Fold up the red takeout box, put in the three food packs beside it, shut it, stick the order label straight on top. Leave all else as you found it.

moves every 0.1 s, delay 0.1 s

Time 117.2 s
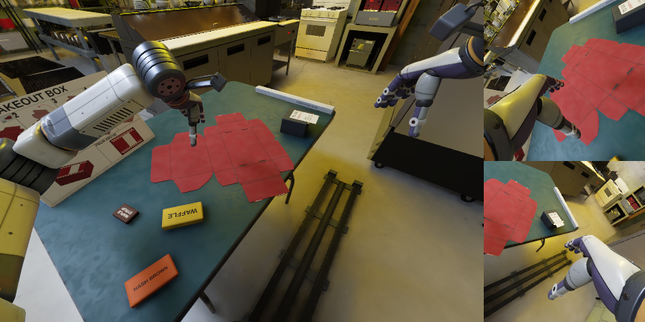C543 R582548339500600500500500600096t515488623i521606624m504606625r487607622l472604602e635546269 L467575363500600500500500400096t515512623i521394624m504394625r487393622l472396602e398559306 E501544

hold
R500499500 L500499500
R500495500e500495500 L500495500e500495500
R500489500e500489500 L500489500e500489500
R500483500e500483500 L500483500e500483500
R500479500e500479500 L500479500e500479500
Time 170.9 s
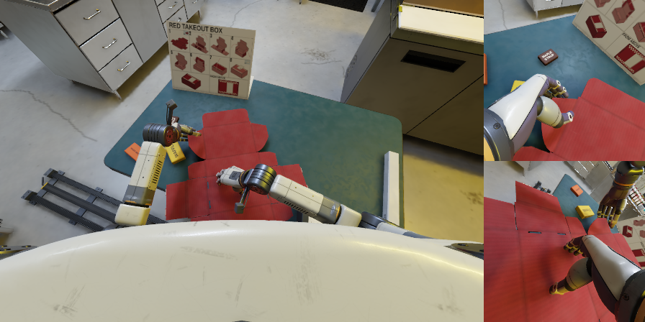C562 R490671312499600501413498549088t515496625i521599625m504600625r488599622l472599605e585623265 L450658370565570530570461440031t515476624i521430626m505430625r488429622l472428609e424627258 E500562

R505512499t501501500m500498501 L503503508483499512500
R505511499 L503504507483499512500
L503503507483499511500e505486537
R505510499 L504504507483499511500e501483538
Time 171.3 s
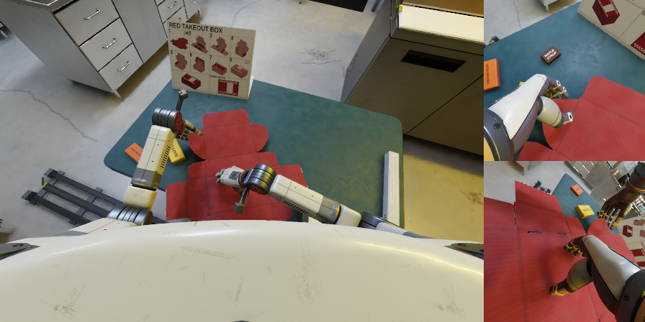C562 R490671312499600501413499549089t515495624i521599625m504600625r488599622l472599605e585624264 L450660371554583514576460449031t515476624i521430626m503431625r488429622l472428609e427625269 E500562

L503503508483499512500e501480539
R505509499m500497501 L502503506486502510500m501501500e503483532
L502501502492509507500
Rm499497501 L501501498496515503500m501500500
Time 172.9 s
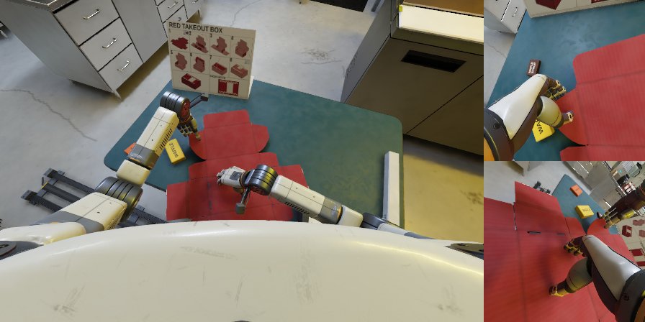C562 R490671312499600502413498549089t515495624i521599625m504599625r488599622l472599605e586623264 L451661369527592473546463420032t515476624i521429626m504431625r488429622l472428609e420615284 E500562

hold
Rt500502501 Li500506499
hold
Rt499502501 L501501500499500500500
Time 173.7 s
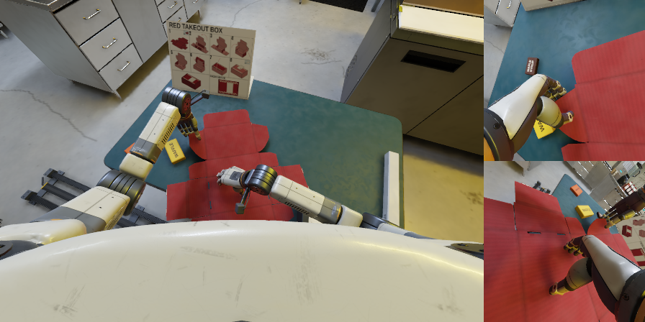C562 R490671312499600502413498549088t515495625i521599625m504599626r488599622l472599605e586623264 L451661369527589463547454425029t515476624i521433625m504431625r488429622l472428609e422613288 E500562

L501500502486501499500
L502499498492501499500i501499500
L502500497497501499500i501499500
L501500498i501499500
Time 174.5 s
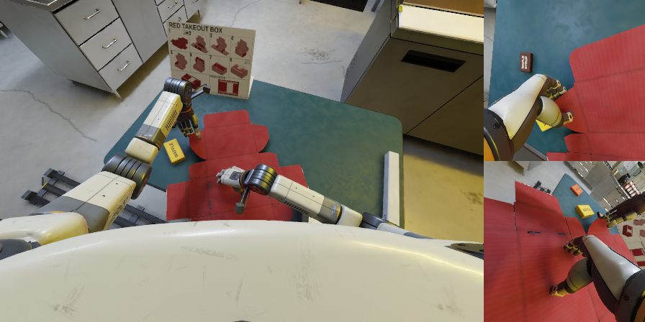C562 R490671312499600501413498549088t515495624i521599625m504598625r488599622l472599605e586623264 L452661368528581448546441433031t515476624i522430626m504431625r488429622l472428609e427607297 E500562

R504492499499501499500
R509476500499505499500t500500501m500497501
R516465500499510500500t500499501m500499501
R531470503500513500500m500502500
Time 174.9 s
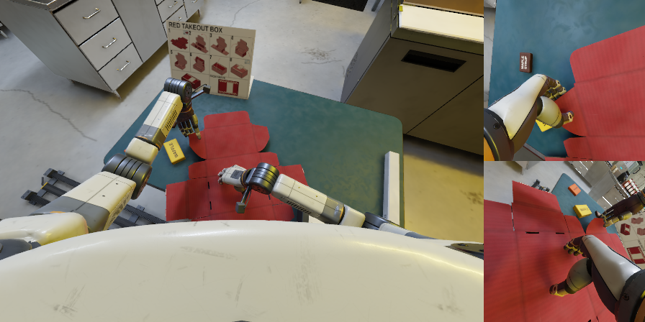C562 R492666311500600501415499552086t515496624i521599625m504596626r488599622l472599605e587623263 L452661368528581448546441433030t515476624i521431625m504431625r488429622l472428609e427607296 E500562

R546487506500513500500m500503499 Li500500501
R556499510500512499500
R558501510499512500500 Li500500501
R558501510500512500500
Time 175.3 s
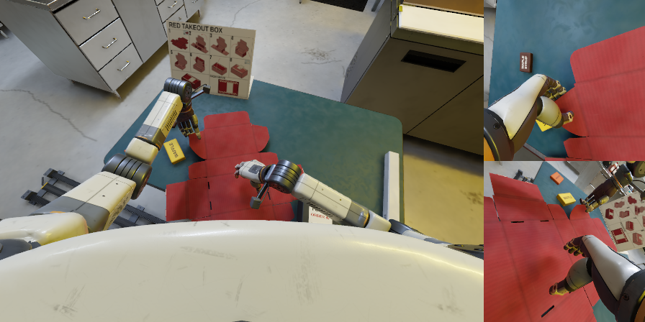C562 R509661314500600501424500565088t515495625i521599625m504598625r488599622l472599605e597620258 L452661368528581448546441433031t515476624i521430626m504431625r488429622l472428609e427607297 E500562

R557501510500512500500
R557501510500512500500
R557501510500512500500
R558501510500513500500 Li500500499
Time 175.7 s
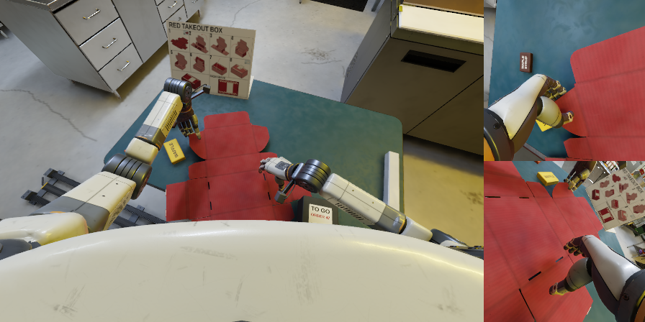C562 R533661318499600500437499578088t515495625i521599625m504599625r488599622l472599605e615609249 L452661368528581448546441433031t515476624i521430626m504431625r488429622l472428609e427607297 E500562

R556503510500512499500
R549513509500510499500
R539525507500508499500
R523535504
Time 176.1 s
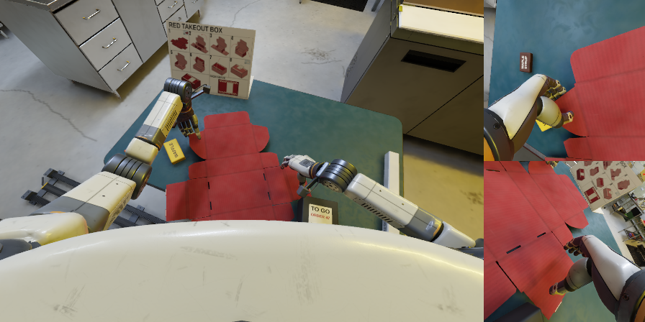C562 R552665322500600500449500586088t515495625i521599625m504599625r488599622l472599605e623601244 L452661368528581448546441433031t515476624i521430625m504431625r488429622l472428609e427607297 E500562

R510536501
R501525500500500500500
R501514498m500501501
Rm500503501 Li500501500
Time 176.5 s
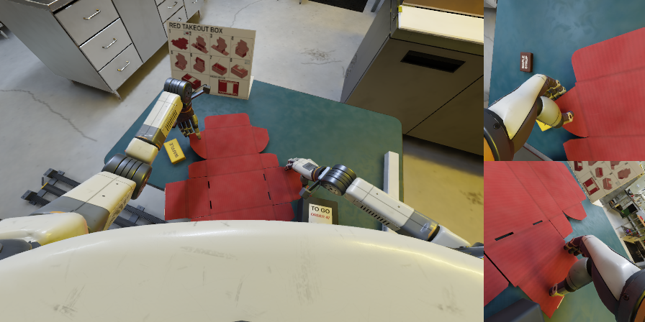C562 R555672324500600502450498587089t514493624i521599625m503596624r488599622l472599605e622603244 L452661369528581448545442433031t515476624i521430625m504431625r488429622l472428609e427607297 E500562

R502514497
Rt501503500m501504502
Rt501504500m500505502 L502495499503502501500
Rm500506502 L503485494509506502500
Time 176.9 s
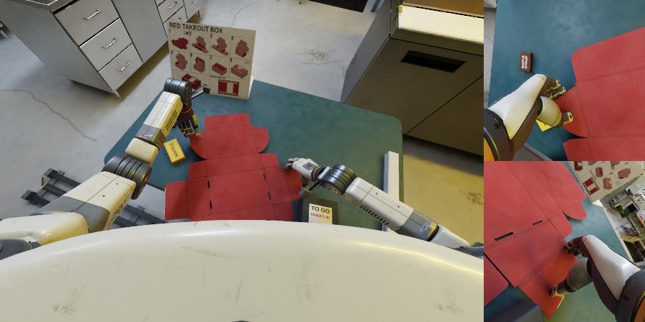C562 R555672324500600502450498587090t515492624i521599625m504596624r488599622l472599605e622603244 L452661369527582449545442432031t515476624i521430625m504431625r488429622l472428609e427608297 E500562

Rt501505501 L505475487514510503500i500502500
Rt501506501m500507502 L505469481516512502500e471514471
Rt501506502 L505467477515514501500
Rt501507502m500508503 L505465473514516500500
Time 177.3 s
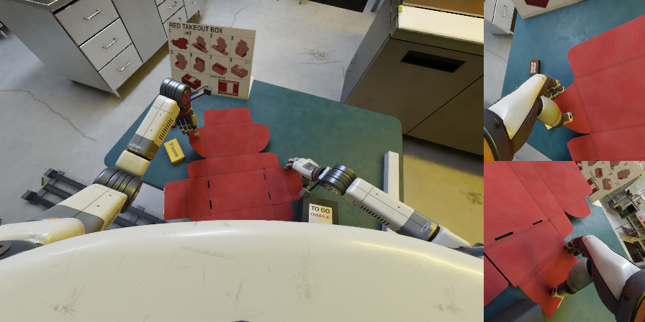C562 R555671324500600502450498586090t515493623i521599625m504596624r488599622l472599605e622602244 L453652364519590461538457418032t515476624i521428626m504431625r488429622l472428609e421612290 E500562

Rt501507502 L506465469512517499500i500504500
Rm500509502 L507466466511517497500i500505500
Rt502508501m500510501 L507469464508518496500
Rt502508502 L507472462505520495500i501507499
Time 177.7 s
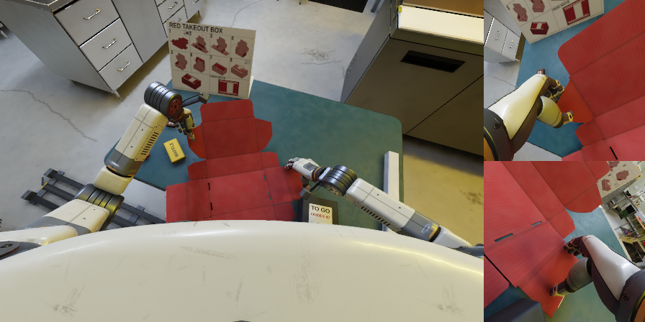C562 R555671324499600503450497586089t514494624i521599625m504596626r488599622l472599605e622602244 L454638353513596474519472406032t515476624i521427626m504431625r488429622l472428609e410614279 E500562

Rm500510501 L506480469502517496500i501507499
Rt503508502m500510501 L505490483500510497500i501506499
Rm500511500 L503497496
Rt503508501
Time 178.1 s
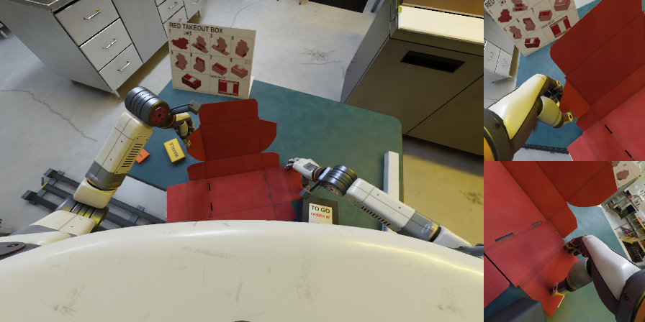C562 R555671324500600503450497586088t514495624i521599625m504597626r488599622l472599605e622602244 L455631342513596476501475403030t515476624i521432625m504431625r488429622l472428609e402614272 E500562

Rm499511500 L502502503
Rt504508501 L502501500499502500500
Rm499511500 L505497487499506499500i500501499
Rm499512500 L507492471499512499500
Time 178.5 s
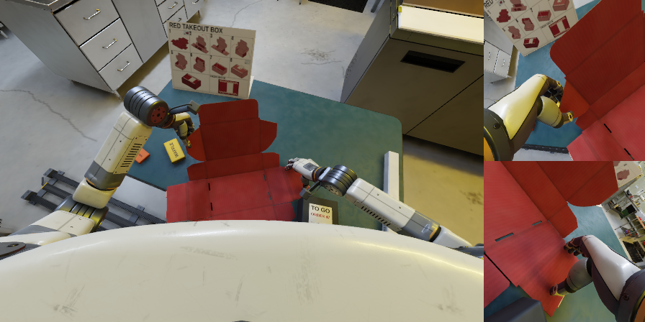C562 R555671324500600503450498586088t514494624i521599625m504597625r488599622l472599605e622602244 L455630340513596475498475403030t515476624i521433625m504431625r488429622l472428609e402613271 E500562

L509490461499516499500
L509492459499517499500i501499500
Rt505508502 L509496461499518499500i501499501
Rm499512500 L509499463499518499500i501498501
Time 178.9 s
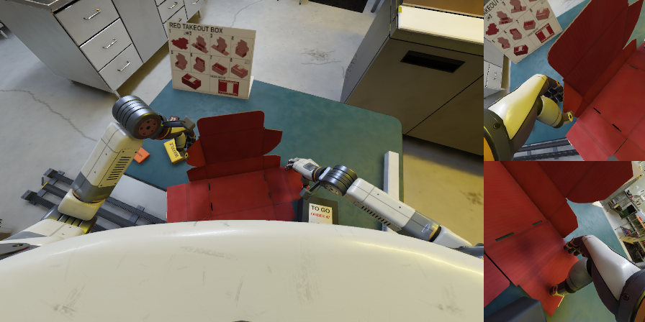C562 R555671324500600502450498586088t514495624i521599625m504598625r488599622l472599605e622602244 L458627326509596473481475405029t515476624i521433624m504431625r488429622l472428609e397613266 E500562

L508501463499518500500i501497501
Rt505509502m499512500 L508502466499517500500
L506503478499512500500i500496501
Rm499509500 L504502492
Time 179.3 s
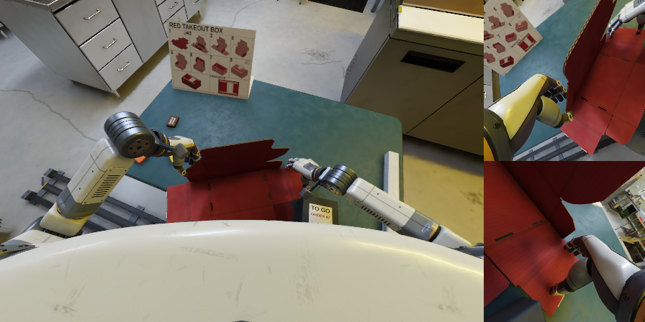C562 R555671324500600502450498586091t514495625i521599625m504603625r488599622l472599605e622602244 L460626311502596472459475412031t516476624i521431625m504431625r488429622l472428609e391611257 E500562

Rt503506502i500499501m500506500 Lt499500500i500497501
Rt502508501i500496501m500498500
Rt501515502i500492502m500494501
Rt501526501i499488501m500490501 L501501502
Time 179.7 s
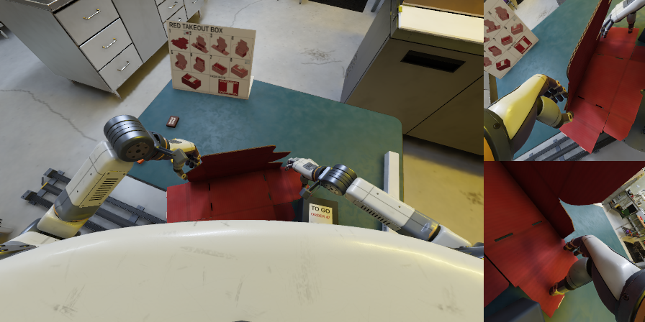C562 R555671324500600502450498586092t514493624i521597626m504605624r488599622l472599605e622602244 L460627310502596471458475413032t515477624i521429626m504431625r488429622l472428609e391611257 E500562

Rt502534501i499484501m500489501
R502515497t502532501i500486501e496501499 L501502502e499496498
Rt502526501i500490501m501493501e495498499 Li501500500e499493495
Rt502516501i500496501e493496498 Le499489493
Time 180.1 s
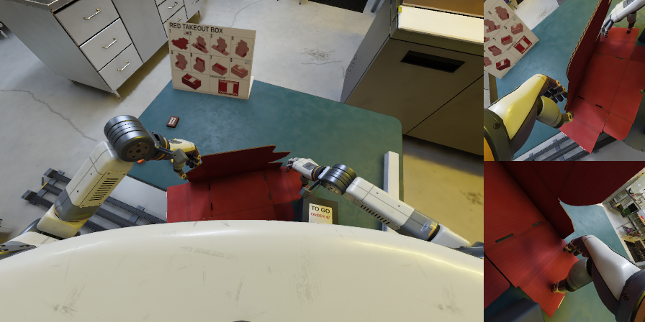C562 R555672324500600501450499587078t513502625i520592626m504598625r488599622l472599605e622603245 L460627311502596471458475413032t515477624i521429626m504431625r488429622l472428609e391611257 E500562

R502517498t502508501i500499501m500499501e491495497 Le500487491
Rt501503500i500501500e490494496 Le499484490
Rt501500500i500503499m500501500e489492496 Le500482488
Rt501498500i500505499m500502500e488491496 Lt500499500e500481488
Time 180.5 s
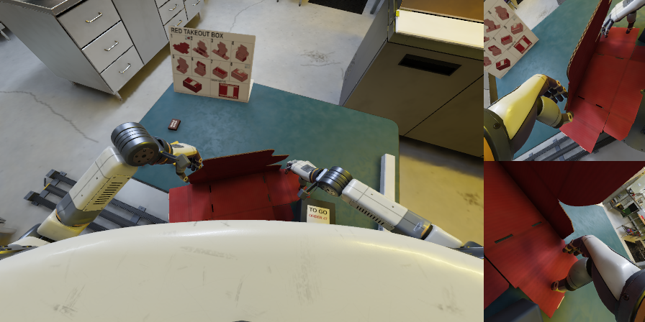C562 R555677324500600501450499587076t514503625i521591627m504596626r488599622l472599605e620605245 L460633311502596471458475413032t515477624i521429626m504431625r488429622l472428609e391612254 E500562

Rt501497500e487490497 Li500501499e501480488
Rt501497500i500504500e487490497 Le501479489
Rt501497500i500502500e487489497 Le501479489
Re487489497 Li500501500e501479490
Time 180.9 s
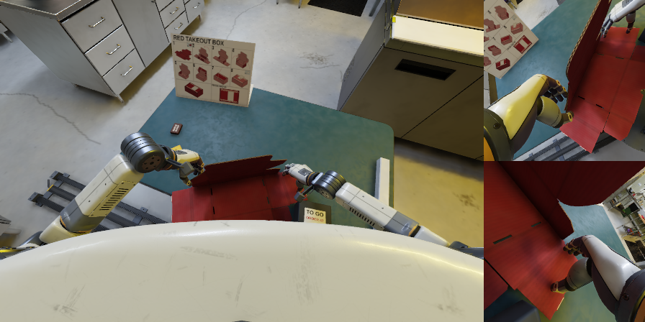C562 R554686324500600500450500587079t514501625i521596626m504595625r488599622l472599605e617609245 L460642310502596471458475413031t515476624i521429625m504431625r488429622l472428609e392613250 E500562

Rt501496499i500501499e488489498 Le502480491
R503516494e489490498 Le502482492
Re490492498 Le502485494
Ri500501500e491495498 L502500501e501488496
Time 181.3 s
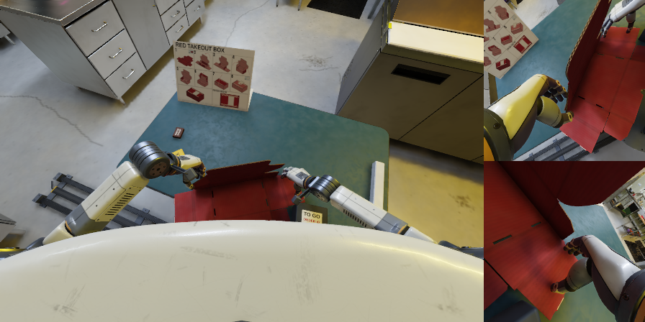C562 R554694325500600501450499587080t514500625i521597625m504594625r488599622l472599605e614611246 L460650311502596471458475413031t515476624i521430625m504431625r488429622l472428609e392614246 E500562

R503515494 Le501492497
Rt501496500
hold
hold
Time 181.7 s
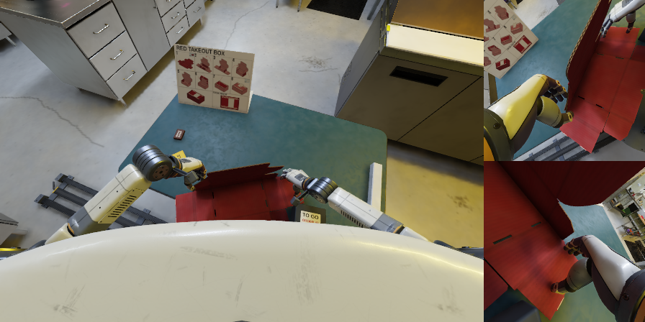C562 R554697325500600501450499587081t514500625i521598625m504594625r488599622l472599605e612612246 L460653310502596471458475413031t515476624i521430625m504431625r488429622l472428609e393614245 E500562

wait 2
L505505484
L508511466i500501501
R504515494 L510518453
L510523454
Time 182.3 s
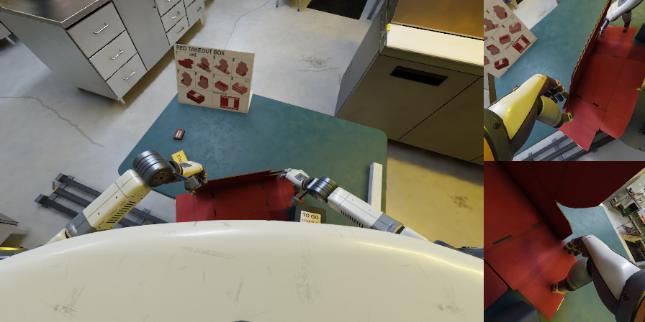C562 R554697324500600501450500587081t514500625i521598625m504594625r488599622l472599605e612612246 L462655302502596471458475413032t515477624i521430626m504431625r488429622l472428609e391613236 E500562

L511530456i501501500
L510535458i501502499
L508532466
L505525478
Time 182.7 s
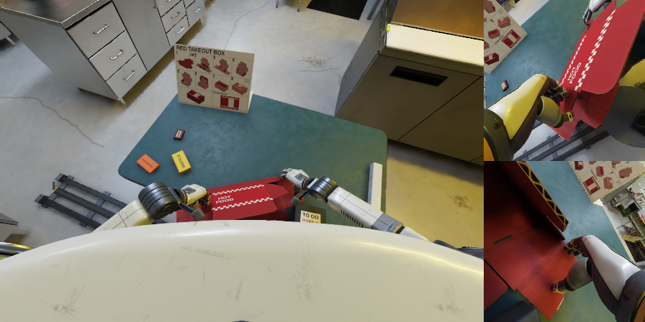C562 R554697324500600501450500587081t514500625i521598625m504594625r488599622l472599605e612612246 L465667286502596471458475413031t515476624i521431626m504431625r488429622l472428609e392611223 E500562

L504515489
hold
hold
Li500499500
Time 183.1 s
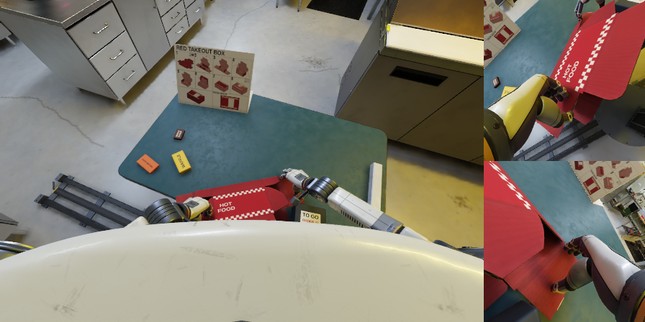C562 R554697325500600501450500587081t514500625i521598625m504594625r488599622l472599605e612612246 L466672281502596471458475413030t515476624i521431625m504431625r488429622l472428609e393611220 E500562

hold
hold
L498485517498502502500
L494470533497504504500
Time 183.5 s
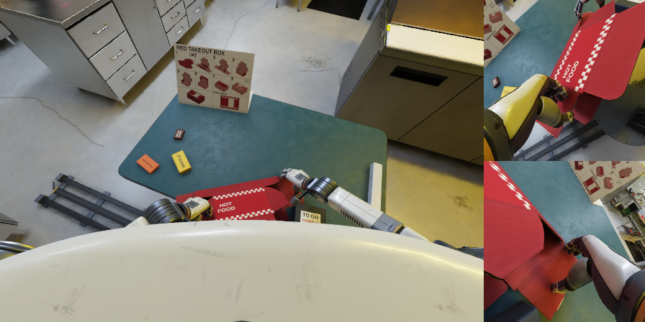C562 R554697325500600501450500587081t514500625i521598625m504594625r488599622l472599605e612612246 L466671281502596471458475413031t515476624i521431625m504431625r488429622l472428609e392611222 E500562

L491462547497505505500
L491465550498504504500
L491470552
L490474555
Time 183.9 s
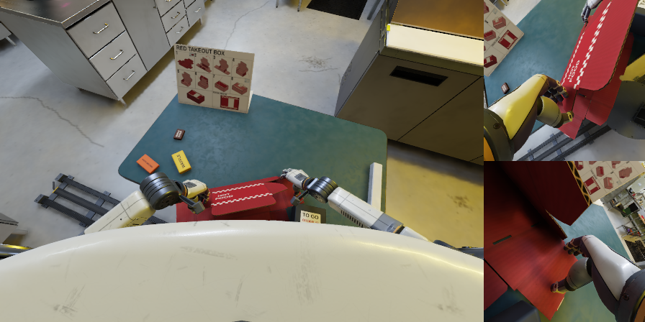C562 R554697324500600501450500587081t514500625i521598625m504594625r488599622l472599605e612612246 L463660295496595468455470416031t515476624i521430625m504431625r488429622l472428609e392613235 E500562

L490480557
L489484557
L490488549t500501500
R504514494 L490489539
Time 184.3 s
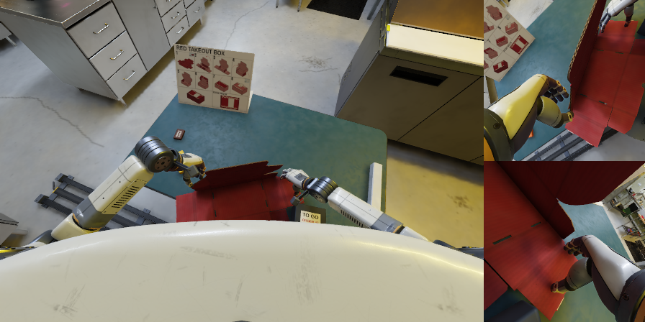C562 R554697325500600501450500587081t514500625i521598625m504594625r488599622l472599605e612612246 L458650318495595468454469416031t515476624i521430625m504431625r488429622l472428609e394613256 E500562

R504505494 L490483522504502500500
R502495494500499500500 L491476506509503500500
R494487494500492500500 L498480480513503497500t500499500
R484481495500485501500 L506491457514502494500
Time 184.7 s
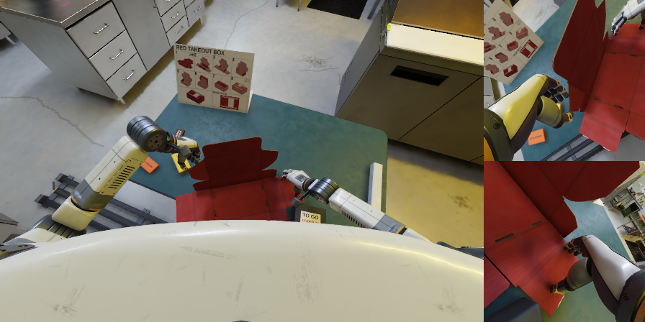C562 R555697322500600500450500586086t515497625i521598625m504599625r488599622l472599605e613611244 L454645325495596473453473416032t515477624i521430625m504431625r488429622l472428609e392611257 E500562

R478481495500480500500t500498500i500501500 L512501442514502492500
R475485494500478500500 L515505440514502491500e485485423
R474490495500478500500 L519514446515502490500e495485422
R474494496500479500500 L522525453516502490500
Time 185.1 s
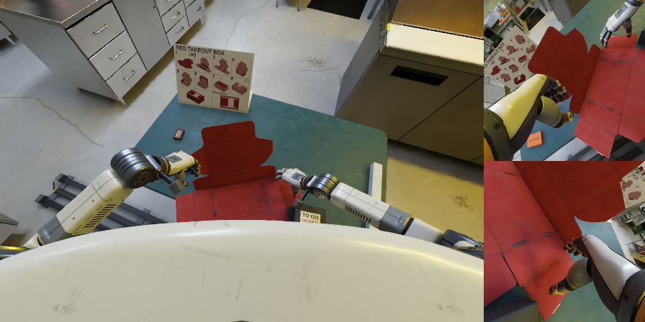C562 R548690321500600501431500573088t515495625i521598625m504599626r488599622l472599605e617606252 L458643308503600491449494414031t515476624i521430625m504431625r488429622l472428609e385607235 E500562

R473498497500479500500 L525535459516502490500
R471499497499479501500 L526540461516502490500
R471500497499478500500 L526542462517502490500
R470500497499478500500 L526542463517502490500
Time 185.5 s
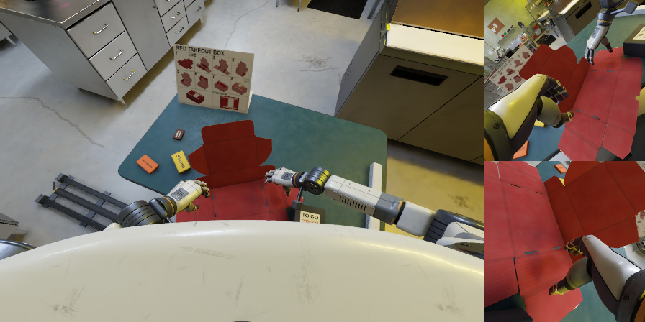C562 R536689319500600500412500548089t515495625i521599625m504599626r488599622l472599605e615604266 L468656291517597514448521418031t515476624i521430625m504431625r488429622l472428609e392603202 E500562

R470501497500479500500 L526541464517502490500
R471501497500479500500 L527542464517502489500
R471501497500479500500 L527542464517502489500
R471503497500479500500 L526542466517502489500
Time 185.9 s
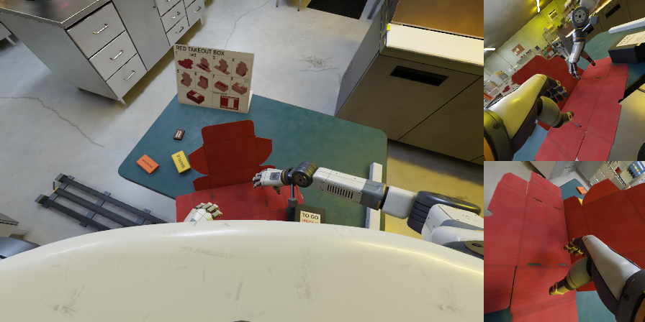C562 R525689318500600501402500522089t515495625i521599625m504599626r488599622l472599605e609604276 L478672278530589534450545426031t515476624i521430625m504431625r488429622l472428609e407602187 E500562

R472514497500481501500 L526544468517502490500
R476524497500485501500 L525545472517502490500
R485529497500491500500 L523547482516502490500
R493526499 L521549491515502490500
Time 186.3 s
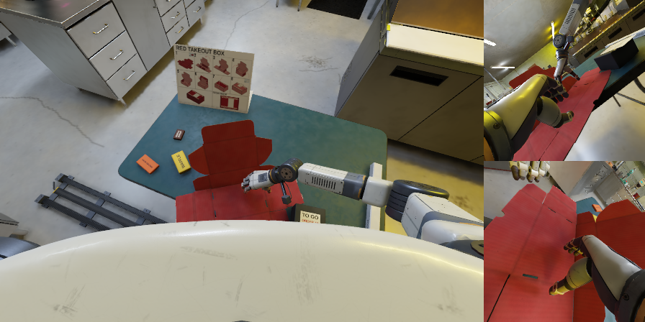C562 R516693317500600500400500501089t515495625i521599625m504598626r488599622l472599605e601607281 L488686268540577550455564438031t515476624i521430625m504431625r488429622l472428609e419607185 E500562

R500517500 L515538500510502493500
R503512499 L508523502
Rt500502500m499503501 L502510503
Rm499504502
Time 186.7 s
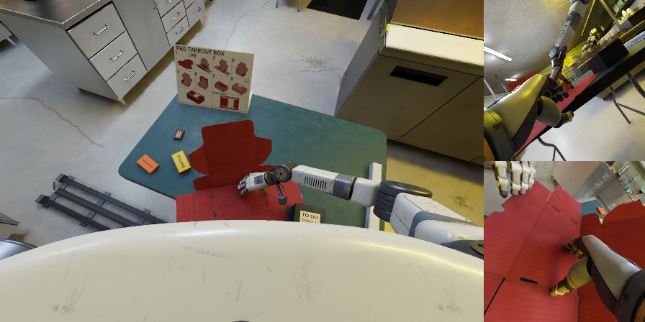C562 R513698317498600501400498497089t515494625i521598626m505596624r488599622l472599605e597610282 L494699267548564560460577450031t515476624i521430625m504431625r488429622l472428609e430619197 E500562

Rm499505502 L500501502500500500500
Rt500504500
Rm498506502
Rt500504500m498506502
